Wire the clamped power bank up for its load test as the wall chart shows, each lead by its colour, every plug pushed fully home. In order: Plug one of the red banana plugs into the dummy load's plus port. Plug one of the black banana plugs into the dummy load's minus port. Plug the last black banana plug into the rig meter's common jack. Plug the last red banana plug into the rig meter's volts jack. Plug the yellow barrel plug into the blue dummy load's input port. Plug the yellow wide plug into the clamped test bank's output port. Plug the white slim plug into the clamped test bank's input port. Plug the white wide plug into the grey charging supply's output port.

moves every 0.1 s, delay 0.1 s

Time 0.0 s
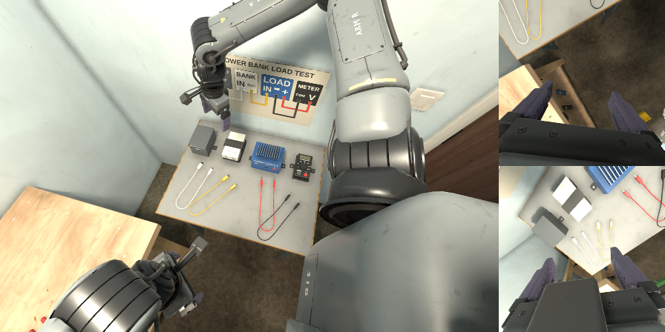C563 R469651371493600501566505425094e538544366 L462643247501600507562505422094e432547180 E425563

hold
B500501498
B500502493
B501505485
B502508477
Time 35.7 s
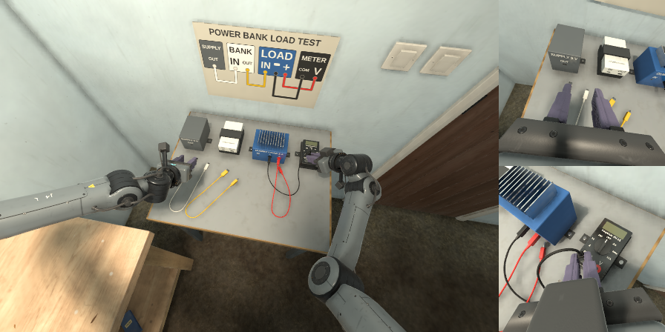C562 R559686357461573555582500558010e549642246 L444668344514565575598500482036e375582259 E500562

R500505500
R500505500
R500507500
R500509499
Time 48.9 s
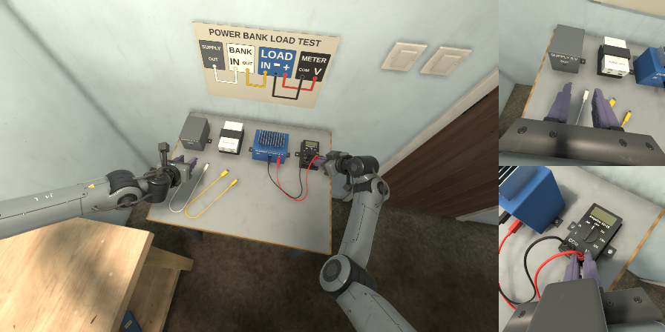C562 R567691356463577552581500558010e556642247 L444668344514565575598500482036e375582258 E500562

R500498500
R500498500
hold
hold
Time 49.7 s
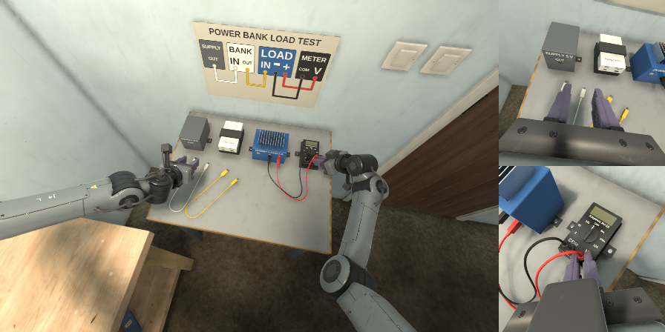C562 R567691356464578551582500558010e556642247 L447670343517565574597500477036e376583259 E500562

R503499496 L543524485500521500500
R506495492 L544525485500522500500e519510515
R510489485 L542525484501521499500
R513486481 L537522486501517499500
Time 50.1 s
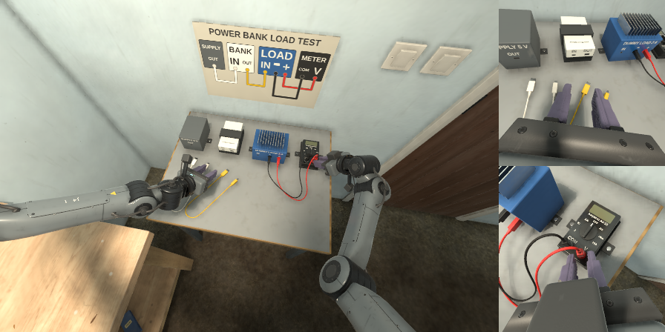C562 R569690354464578551582500558021e555642247 L464680337539564566586500449036e382588264 E500562

R509491487e498500499 L522513491500510500500
R503497496e514502498 L508504498
Re524504496
Re527504495
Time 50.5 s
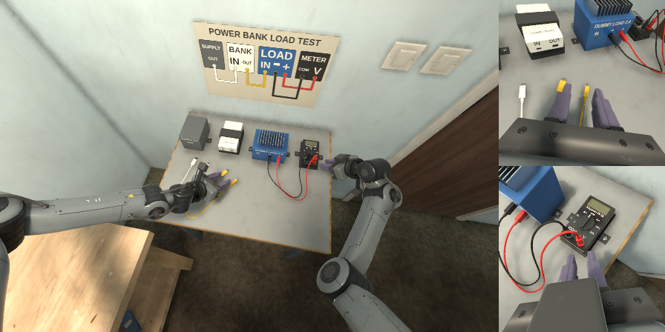C562 R572686349464578551582500557021e556643245 L475686333550563559576500436036e388592267 E500562

Re528503494
Re530502494
Re531500493
Re531499493
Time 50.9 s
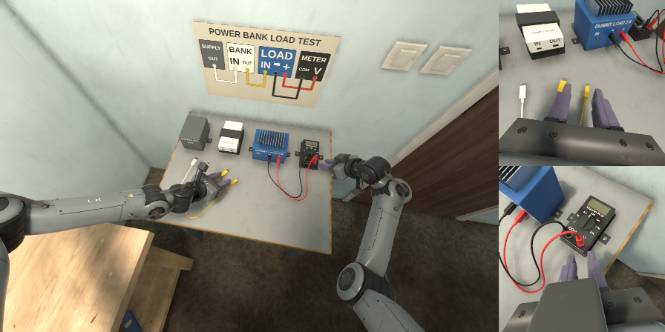C562 R572686349465578551582500557021e568644243 L475686333550564559577500436036e388591267 E500562

Re531497494
Re532495494
Re532493495
Re532492495
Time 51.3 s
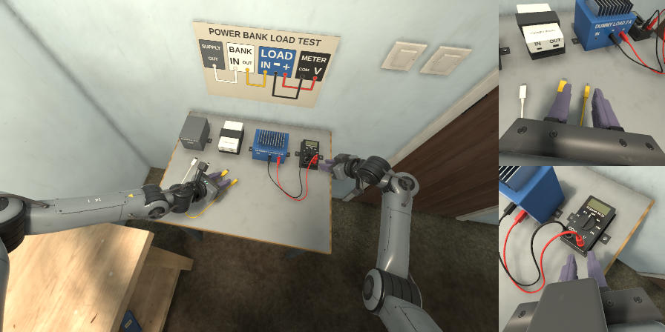C562 R572686349464578551582500557021e582643240 L475686333550564559577500436036e388592267 E500562

Re531490496
Re530487497
Re529485499
Re528484500
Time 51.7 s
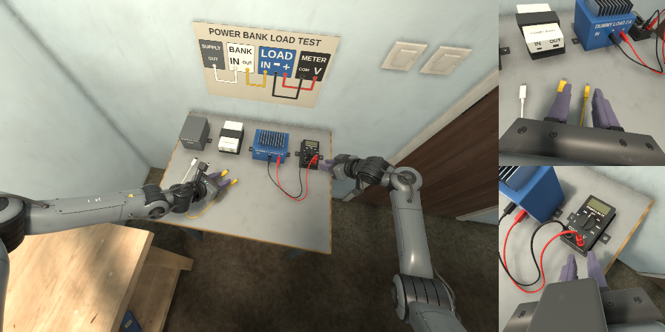C562 R572686349464578551582500557021e595639239 L475686333550564559577500436036e388592267 E500562

Re527483500 L500500499
Re526482501
R505492494500500501515e528480497 L503502499500502500500
R512479483e529483486 L510506497500504500500
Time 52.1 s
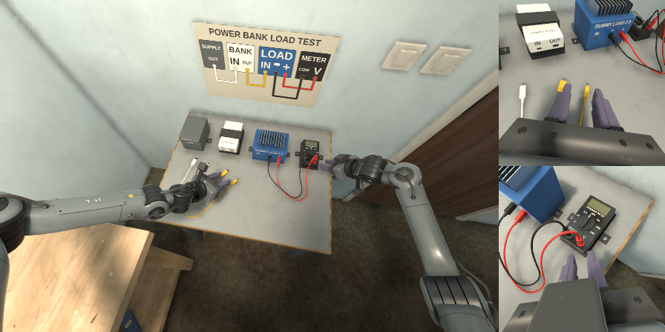C562 R572686349464578551582500557021e607631239 L475686333550564559577500436036e388591267 E500562

R517469477 L512507496500504500500
R517466476
R513469481 L500501499500501500500
R508477487
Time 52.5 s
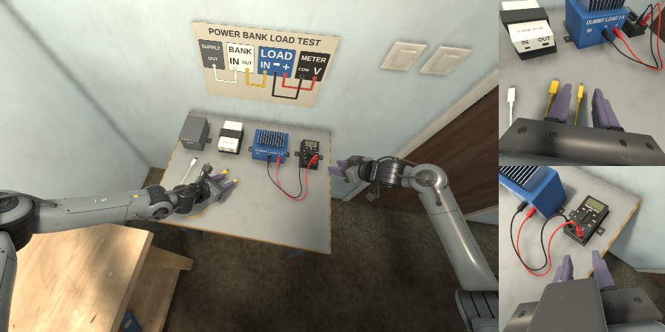C562 R579674340464578551582500557036e619625232 L478688332552563557573500432036e390593269 E500562

R505487493
R502494498
hold
R500500500
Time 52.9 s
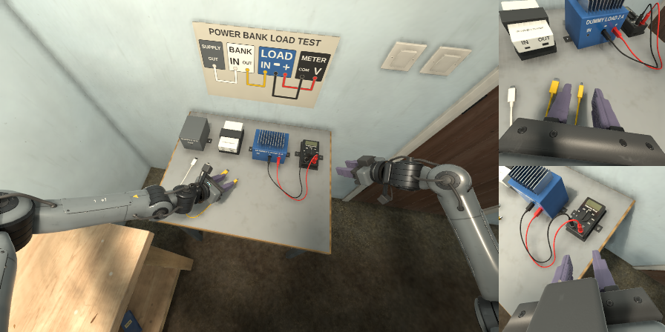C562 R581668336464578551582500557036e623622230 L478688332553563556573500432036e390593269 E500562

hold
L501502501500500500490
L504507503500499500500
L507513506
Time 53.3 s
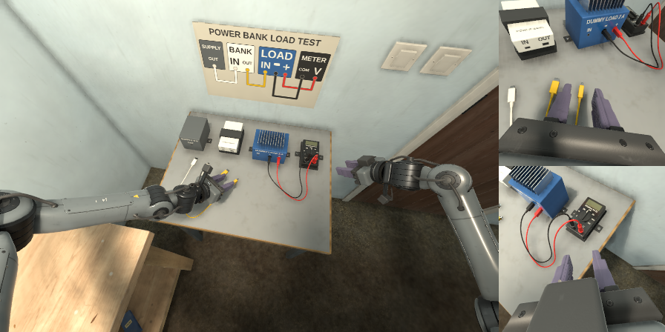C562 R581668336464578551582501557036e623622230 L478689332553563557573500432036e390593269 E500562

L511519508500499500500
L510521508500498500500
L508518506
L504514504
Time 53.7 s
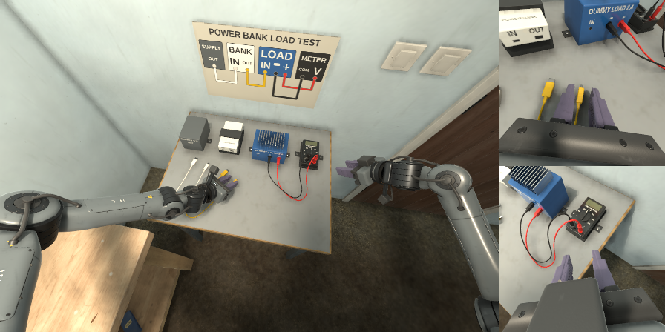C562 R581668336464578551582500557036e622622230 L483697335552564558575500433026e397599271 E500562

L501509502
L500505501
hold
hold
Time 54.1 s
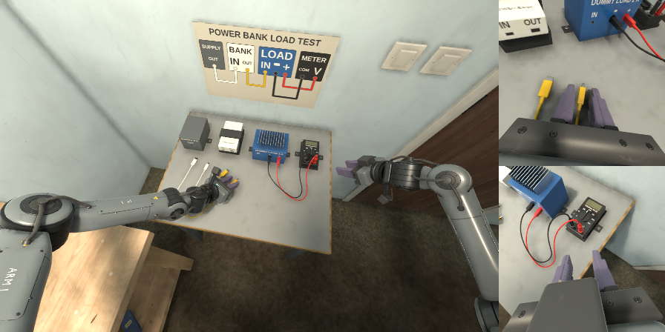C562 R581668336464578551582500557036e623622230 L483701336551564558575500434026e400602271 E500562

L500500500500500500474
hold
hold
hold
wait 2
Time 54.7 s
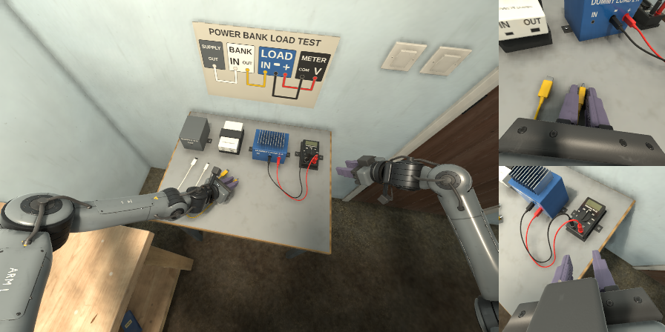C562 R581668336464578551582501557036e623622230 L483700336551563558575500434011e400602271 E500562

hold
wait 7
L502496500500499500500
L505491499500497500500
L510485501500494500500
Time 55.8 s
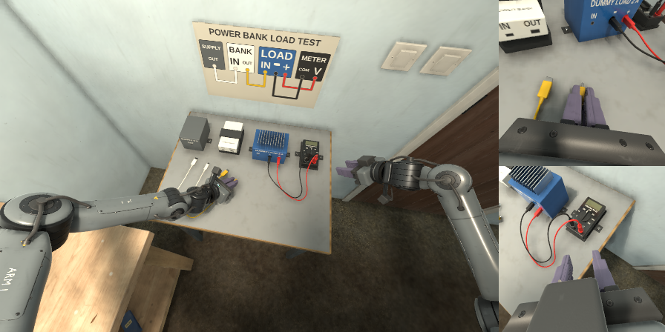C562 R581668336464578551582501557036e623622230 L484699336551563558576500434010e400602271 E500562

L515482504500490500500
L522483511500485500500e517499509
L527487516500481500500
L530490522500478501500
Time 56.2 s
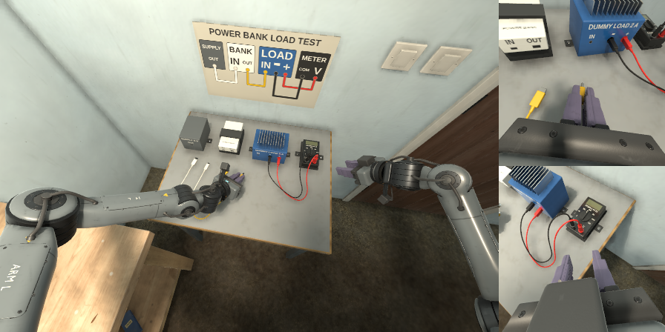C562 R581668336464578551582501557036e623622230 L491692339540563566586500449010e403601273 E500562

L529494525500478501500
L525497525500481500500
L520498522500485500500
L512500518500490500500
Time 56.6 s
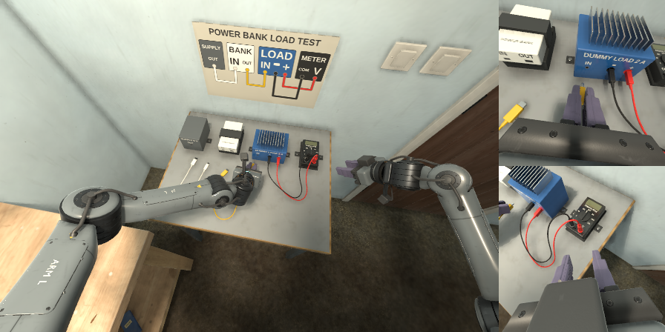C562 R581668336464578551582500557036e622622230 L503690350518564575597500477010e420608276 E500562

L507502514
L503502510500499500500
L501500507
hold
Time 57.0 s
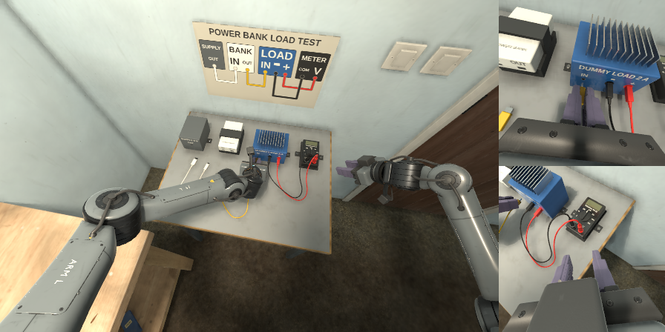C562 R581668336464578551582500557036e623622230 L506690356513564576599500483010e430610277 E500562

L500500501
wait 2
L500500501
L500500502
L501500504
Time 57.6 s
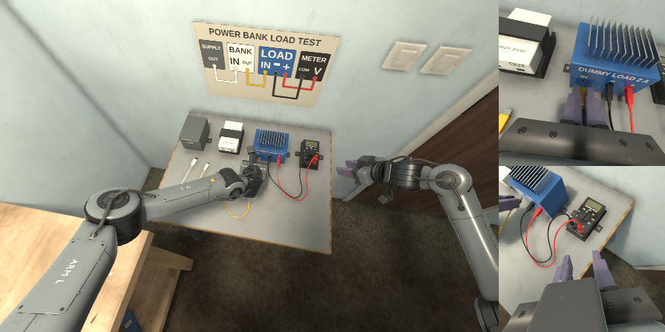C562 R581668336464578551582501557036e623622230 L506690356513564576599500483010e430610277 E500562

L501500506
L501499508
L501498510
L502498512
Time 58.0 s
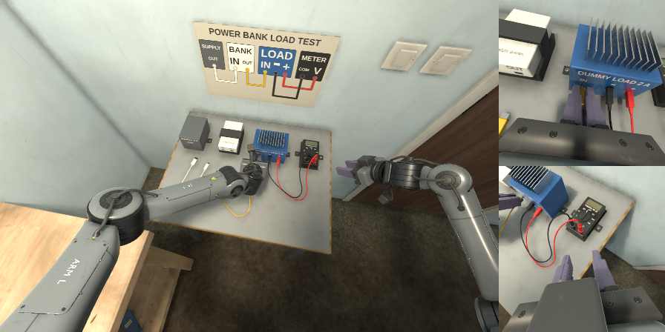C562 R581668336464578551582501557036e623622230 L506690358513564576599500483010e432610277 E500562

L502498513
L501497512
L501497509
L500498506
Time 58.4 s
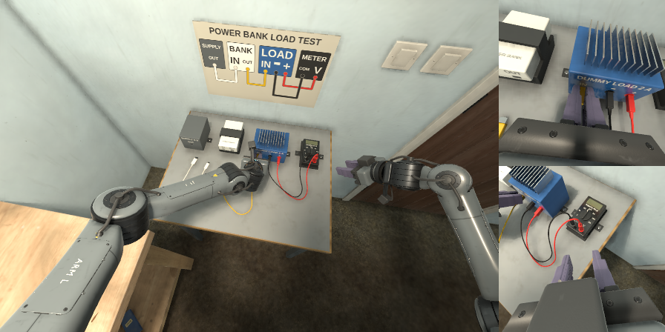C562 R581668336464578551582501557036e623622230 L507690360513565575598500483010e434610277 E500562

L500499502
L499500500
L499500498
L499500497
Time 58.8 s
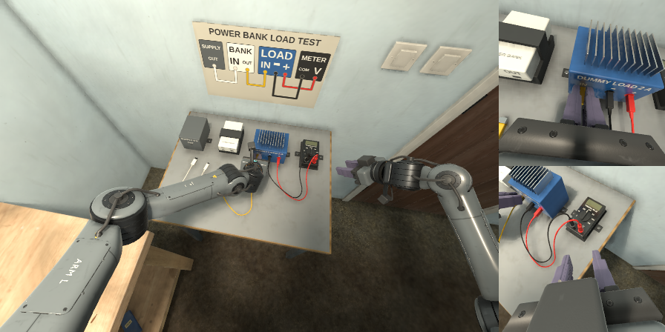C562 R581668336464578551582501557036e623622230 L507691360513564576599500483010e433610277 E500562

hold
hold
L500500500500500500514
L500500502500500500511
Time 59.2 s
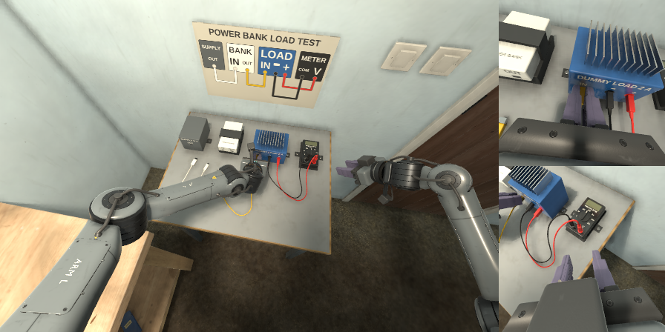C562 R581668337464578551582500557036e623622230 L507691360513564576599500483010e433610277 E500562

hold
L499499501
L499496499
L499492496
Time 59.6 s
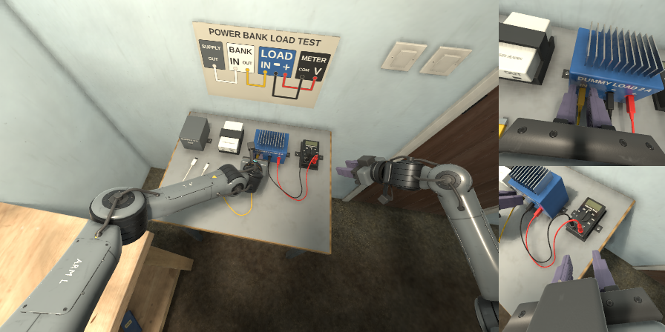C562 R581668336464578551582500557036e623622230 L507690360513564576599500483021e433610277 E500562

L497487492
L493483489500501500515
L483484486500502501500
L474488484500503500500
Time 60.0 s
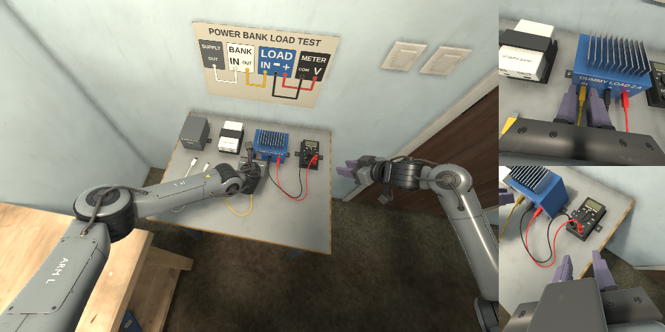C562 R581668336464578551582501558036e623622230 L504684356514564576598500482021e427608277 E500562

L465493483500505500500
L458498483500506500500
L456503483500506500500
L457507483501505500500
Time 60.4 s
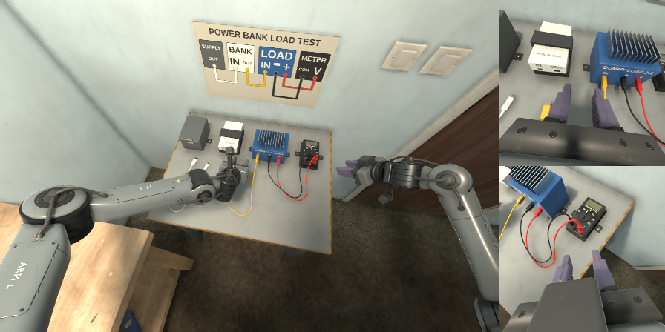C562 R581668336464578551582501558036e623622230 L488681348519563575597500475036e409603275 E500562

L461511484501505500500
L466514486500504499500
L475512490500503499500
L485509494500502500500
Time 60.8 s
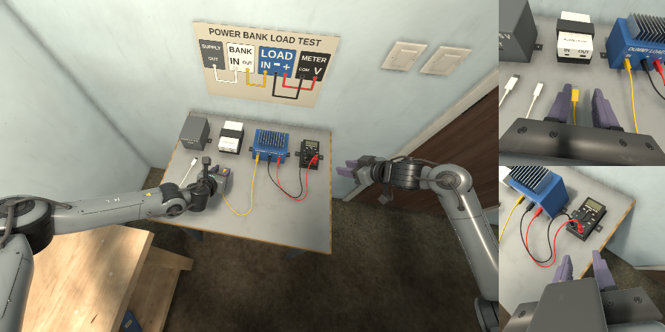C562 R581668336464578551582501558036e623622230 L472686342525563574595500469036e394599268 E500562

L493504498
hold
hold
L502505503500498500495
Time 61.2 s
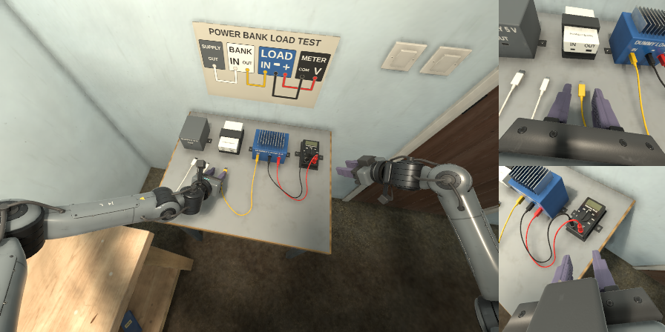C562 R581668336464578551582501557036e623622230 L469688341525563573594500467036e391599267 E500562

L504510507500496500500
L507516511500493500500
L508521513500491500500
L507520511501493500500
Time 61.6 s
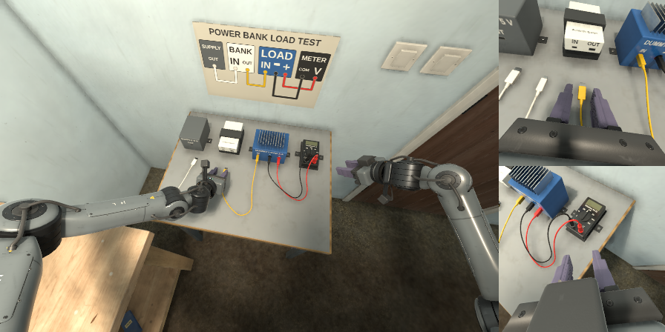C562 R581668336464578551582500557036e623622230 L471693344520563575597500475031e395603268 E500562

L504517508
L500512505500498500500
L500507502
L501504500500500500500
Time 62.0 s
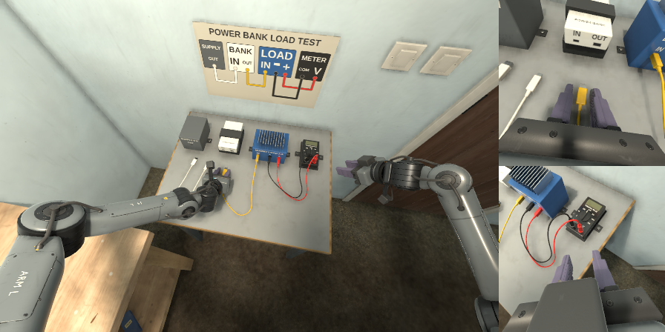C562 R581668336464578551582500557036e623622230 L472700348516562577598500480031e403609269 E500562

Le502497502
hold
L499499501500500500469
L500500500
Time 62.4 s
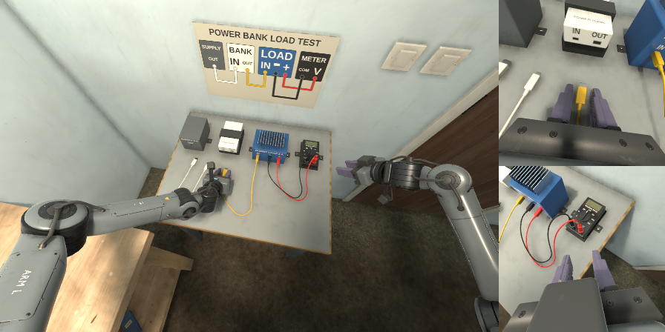C562 R581668336464578551582500557036e623622230 L472701348516562576598500480031e404609270 E500562

L500500500
hold
hold
hold
hold
